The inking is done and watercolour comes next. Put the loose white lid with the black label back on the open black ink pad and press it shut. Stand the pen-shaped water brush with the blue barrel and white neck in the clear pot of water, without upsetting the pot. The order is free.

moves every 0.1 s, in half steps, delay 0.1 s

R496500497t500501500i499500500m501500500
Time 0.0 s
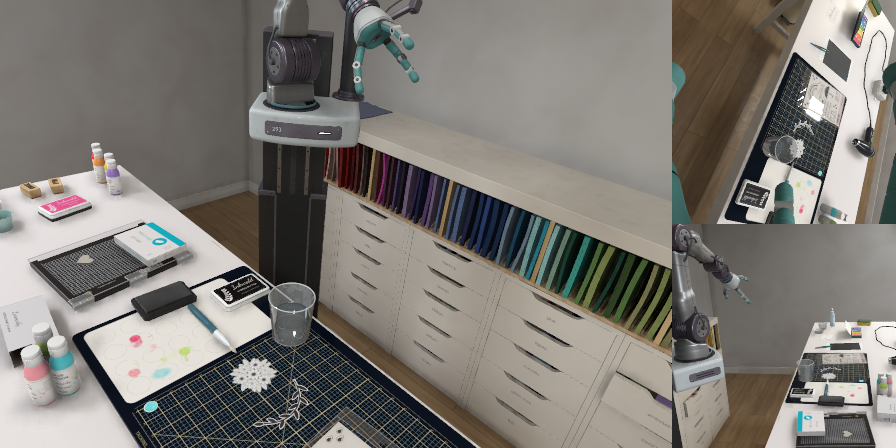C529 R528540467543562435432474431119t500431623i559534623m441534623e475479547

R487514494503506496500t500503501i496498502m504498502
R473534488507516493500t500510503i487492504m513492504
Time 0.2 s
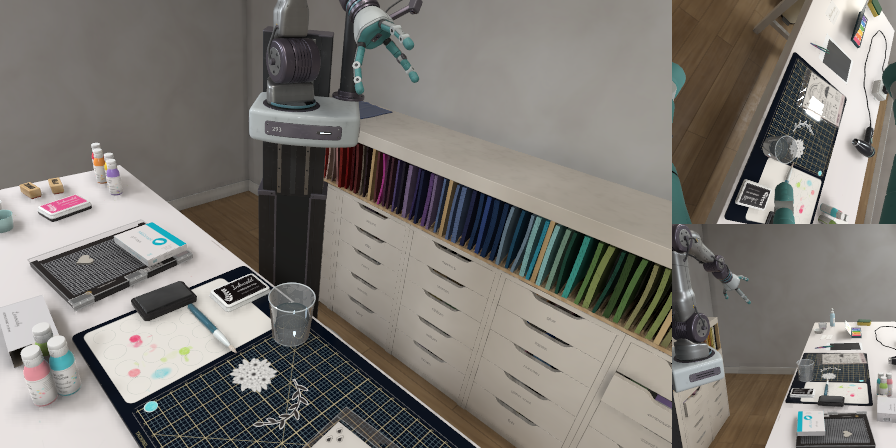C529 R527540467542563434431475432119t500433623i558534624m442534624e475479547

R457558478514528488500t500504501i495497502m505497502
R444576470516536484500t500509502i488493503m512493503
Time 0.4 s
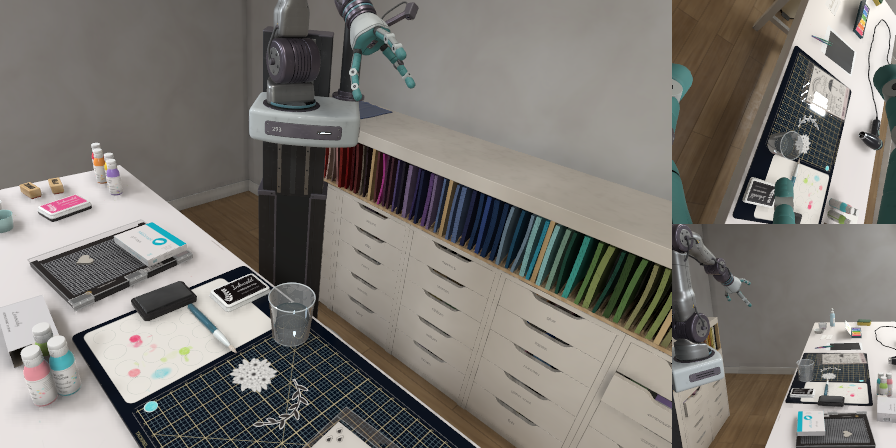C529 R525544466540563434427479435109t500437625i553530626m447530626e476479546

R436586467519542482500t500496499i505503498m495503498
R434590467517542482500t500502500i497498500m503499500
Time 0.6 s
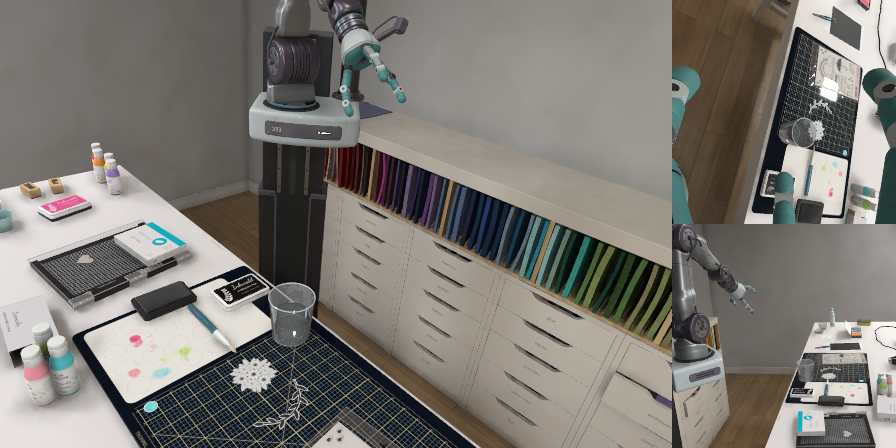C529 R520552463535565433418487445102t500440626i549528627m451528627e478480542

R432588466517544482500t500494497i509505496m491505496
R430588468517544482500t500496498
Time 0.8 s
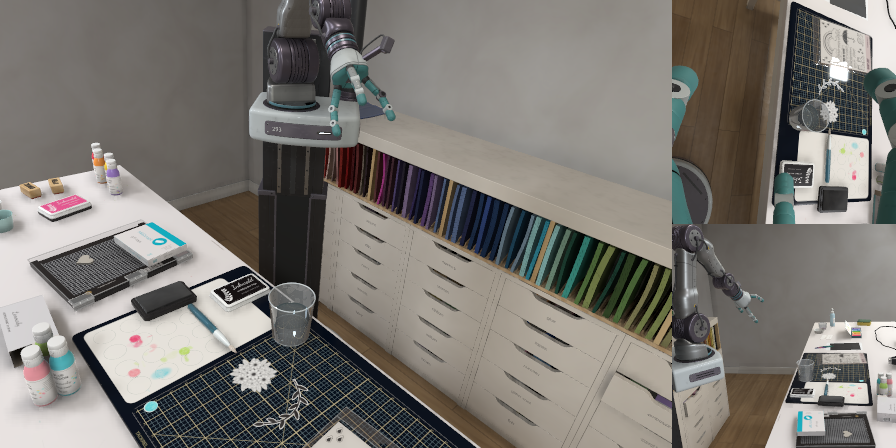C529 R514561460529567432410495457105t500439625i550529626m449529626e481480536

R430588468518544484500
R430590468520544485500i503502499m497502499
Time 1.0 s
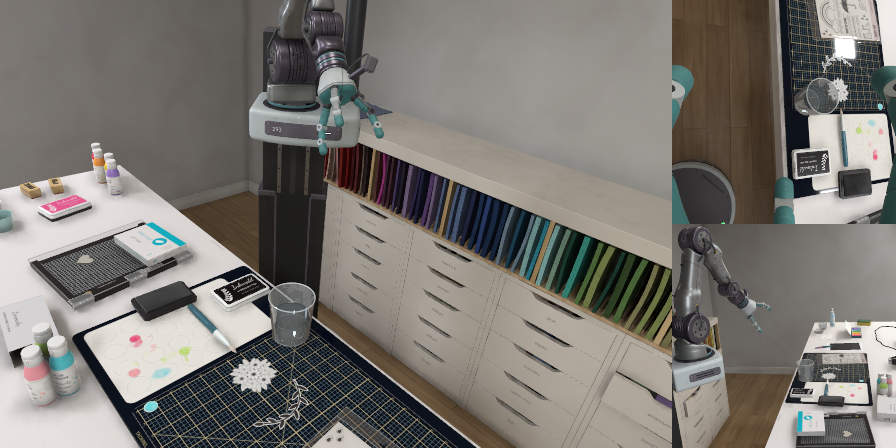C529 R507570456523570432404504471115t500435623i555532624m445532624e483482527

R430588466520544485500
R430588466520544485500
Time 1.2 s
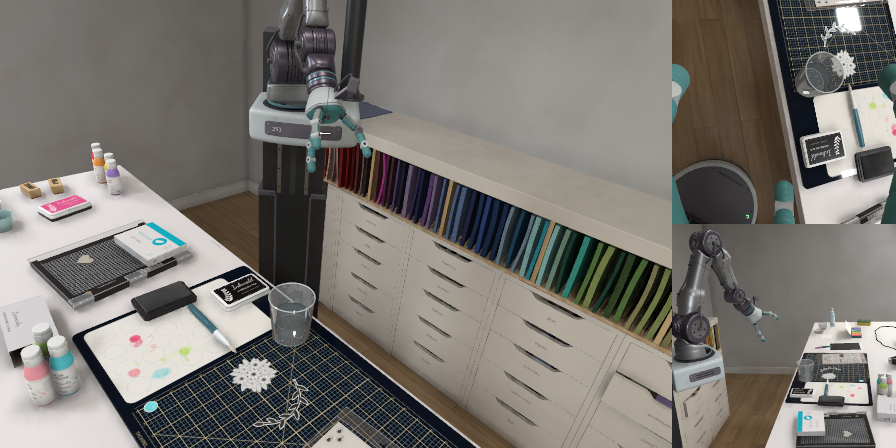C529 R501579453517573434402511486119t500434623i557533623m443533623e484485518

R430588468522542487500
R430588468522542487500
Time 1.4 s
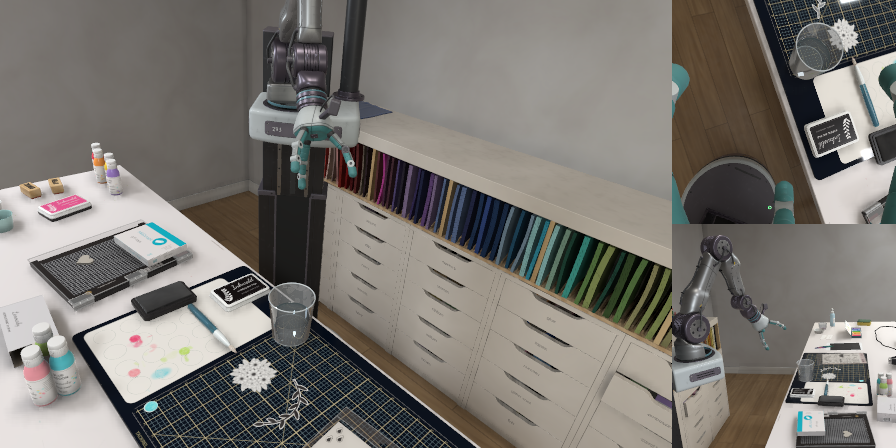C529 R495588450512577438401516502119t500434623i557533623m443533623e484490508

R432586468524542487500
R432586468526542487500
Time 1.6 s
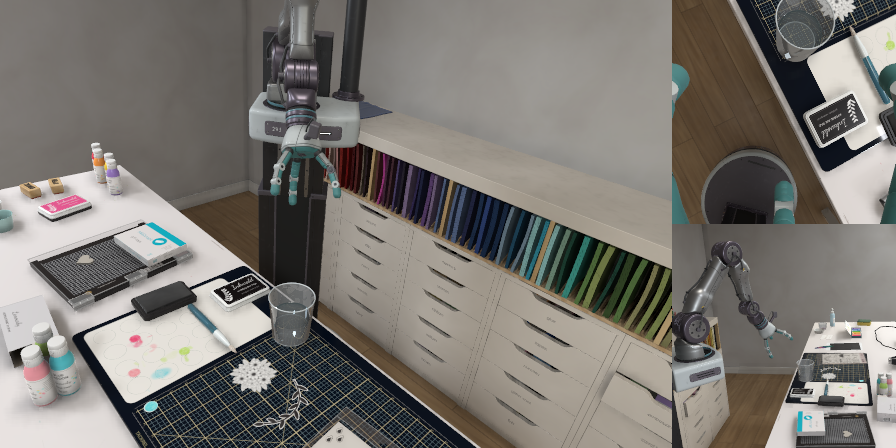C529 R488597447507582443404520517119t500434623i557533623m443533623e482495500

R431586470526542487500
R429586470528542488500
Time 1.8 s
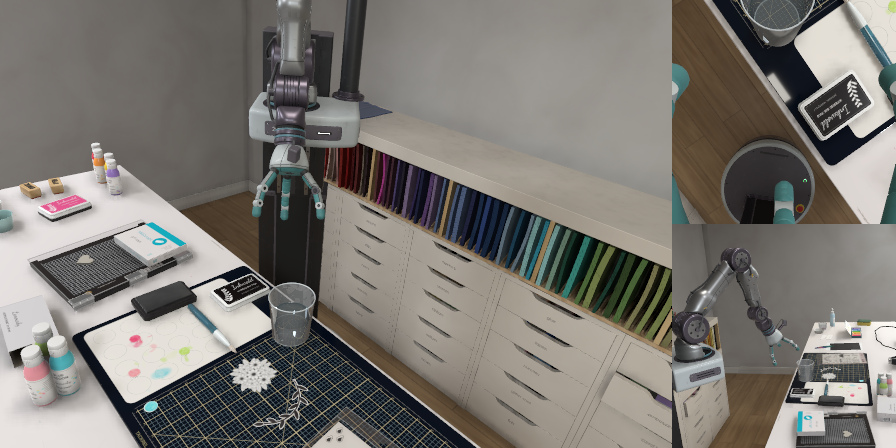C529 R482606443503587450408522533119t500434623i557533623m443533623e480501493

R431586470528542488500
R433584471528540490500
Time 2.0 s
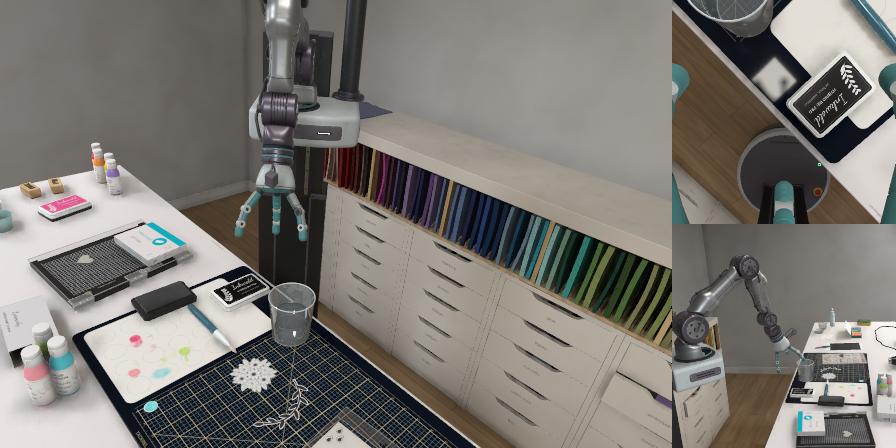C529 R476615440499591459415521548119t500434623i557533623m443533623e477508486

R443572474525534491500
R454554482519526493500
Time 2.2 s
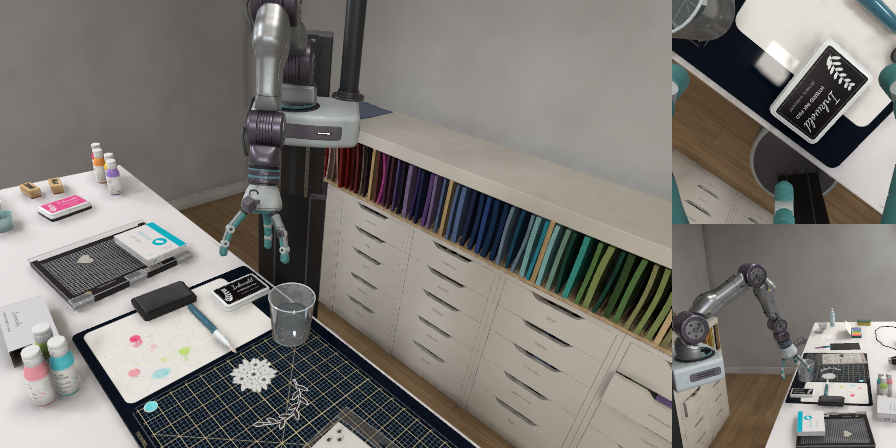C529 R470624438498595468423519561119t500434623i557533623m443533623e473516481

R469532490511516495500
R484514498504508499500
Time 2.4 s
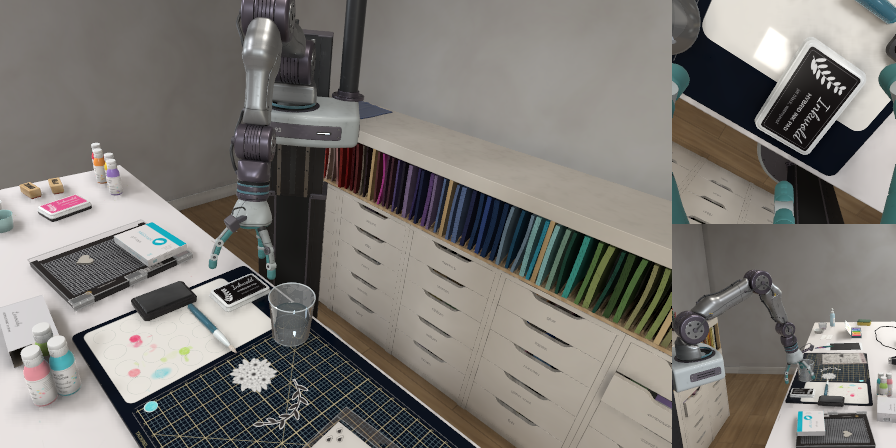C529 R466629436497597474429516569119t500434623i557533623m443533623e470522478

hold
hold
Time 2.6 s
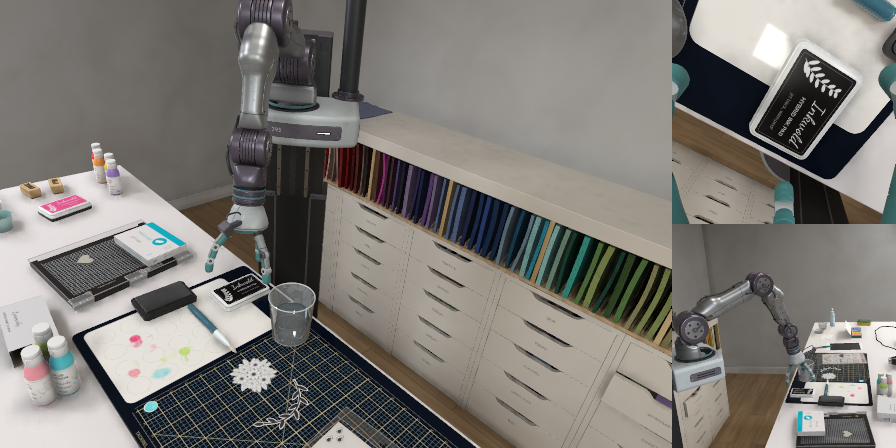C529 R465630435497597476431516570119t500434623i557533623m443533623e469525477

hold
hold
hold
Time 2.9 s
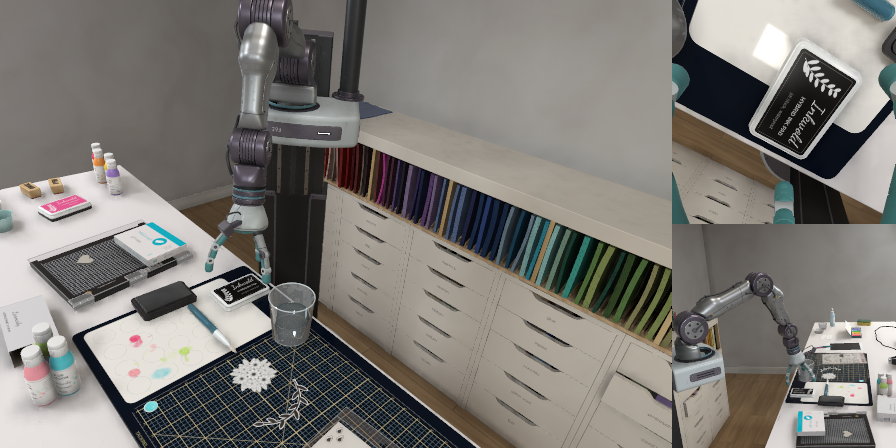C529 R465630435497597475431516570119t500434623i557533623m443533623e469525477

R498498502
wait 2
R486516512514500500500t500502500i499500500m501500500
R475534521529500498500t500507501i492496502m508496502
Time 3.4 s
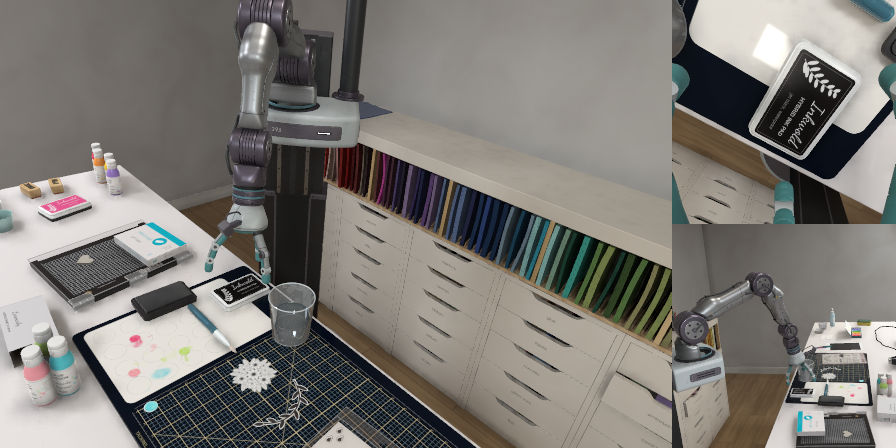C529 R465630435497597475431516570119t500434623i557533623m443533623e469524477

R470544524533500496500t500502500i498499500m502499500
R475544521527500496500t500506501i492495502m508495502
